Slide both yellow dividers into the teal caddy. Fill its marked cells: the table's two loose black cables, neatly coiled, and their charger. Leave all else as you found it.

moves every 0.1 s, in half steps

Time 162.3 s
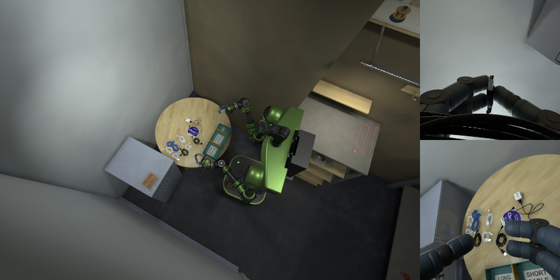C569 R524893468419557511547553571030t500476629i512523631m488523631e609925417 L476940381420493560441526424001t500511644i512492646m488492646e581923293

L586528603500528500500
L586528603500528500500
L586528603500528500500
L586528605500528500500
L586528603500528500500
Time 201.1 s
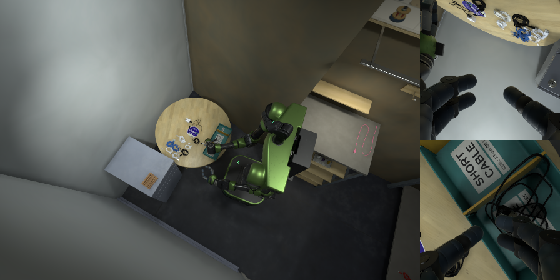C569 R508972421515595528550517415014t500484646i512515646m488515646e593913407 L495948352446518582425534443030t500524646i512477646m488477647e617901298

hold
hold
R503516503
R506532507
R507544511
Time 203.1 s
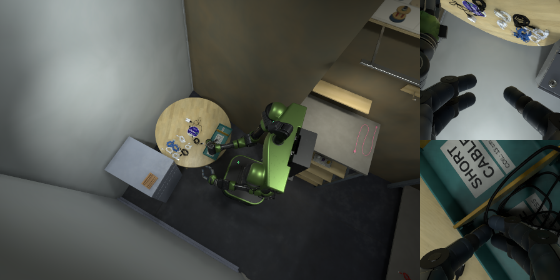C569 R510983424515595528550517415000t500494646i512507648m488507647e593913408 L496947353446518582425534443030t500524646i512477646m488477647e617901297

Rt500505499m500495500
Rt500503498i500496498
Rt500507497i500492497m500496498
Rt500512494i500489495m500493496
Rt500514493i500487494m500491495
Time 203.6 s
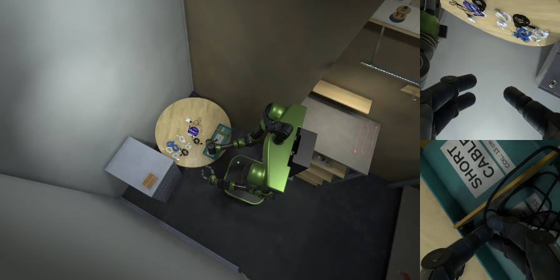C569 R510983424515595528550517415000t500495646i512505648m488504646e593913408 L496947353446518582425534443030t500524646i512477646m488477647e617901297

Rm500492496
hold
hold
hold
hold
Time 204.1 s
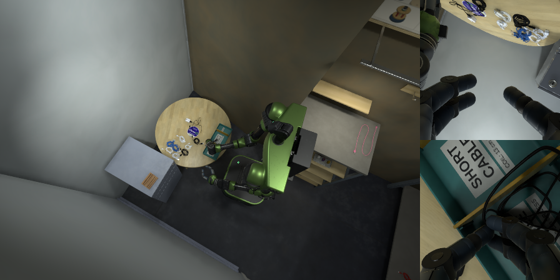C569 R510983424515595528550517415000t500496646i512505648m488503646e593913408 L496947353446518582425534443030t500524646i512477646m488477647e617901297

R500480500
R500462500
R502448500
R502446500
R502446500
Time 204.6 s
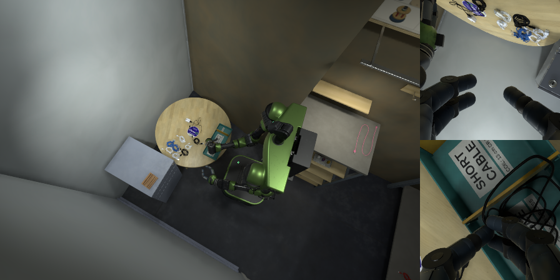C569 R510976424515595528550517415000t500496646i512505648m488503646e594913408 L496947353446517582425534443030t500524646i512477646m488477647e617901297

R502448500
R502462500
hold
hold
hold
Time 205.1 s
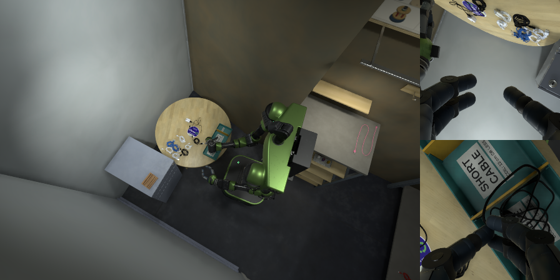C569 R510969423515595528550517415000t500496645i512505648m488503646e595913408 L496947353446517582425534443030t500524646i512477646m488477647e617901297

hold
hold
hold
hold
hold
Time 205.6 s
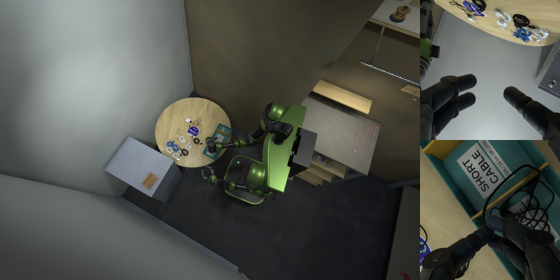C569 R510969423515595528550517415000t500496645i512505648m488503646e595913408 L496947353446518582425534443030t500524646i512477646m488477647e617901297

R502478500494498508500
R504458499487498513500
R506444499482496519500
R508446498482498521500 L503502503
R508456498486498518500 L516516517498506490500
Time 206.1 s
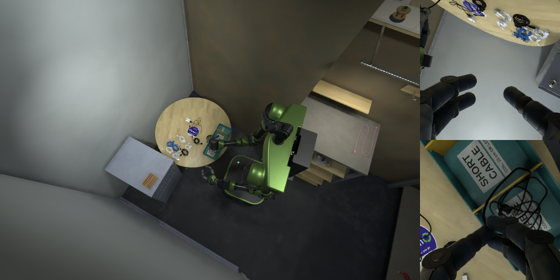C569 R510962423506598520550514415000t500496645i512505648m488503646e601914409 L496947353446517582425534443030t500524646i512477646m488477647e617901297

R506466499489498515500 L530534532497514480500
R504472499490498511500 L541548544496520472500
R504474499490498511500 L544552549495522470500
R504474499490498511500 L542550546493518471500
R504474499490498511500 L538548538492514473500
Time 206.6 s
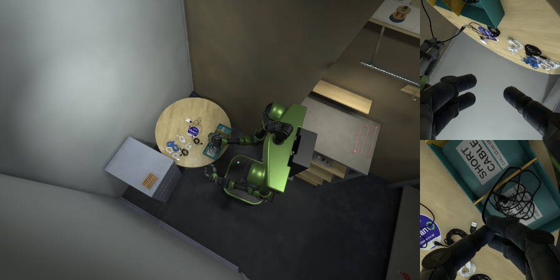C569 R511955423496599512550512414000t500496645i512505648m488503646e606915410 L503957361460528587425546451030t500524646i512477646m488477647e614902293

R504474499488498511500 L536546532488512476500
R504472499489498513500 L534546531489512478500
R506466499485498516500 L538554532484510475500
R506456499482498519500 L541564534479508474500
R506450499478498522500 L540568530474502477500
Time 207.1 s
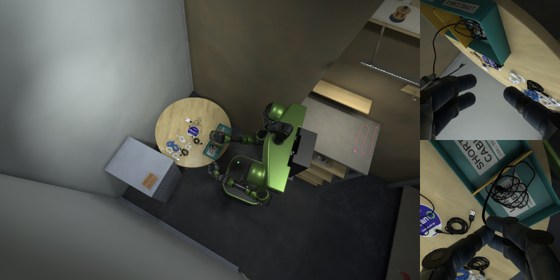C569 R511949422486599502550509414000t500496645i512505648m488503646e611915411 L511968368473542586431554452030t500524646i512477646m488477647e607904287

R506448499479498524500 L530564524472498484500
R506450499479498524500 L519554518471494492500
R506452499479496525500 L508542517471490501500
R506454499479496524500 L496526517476486510500
R508454498477496524500 L491512521480484519500
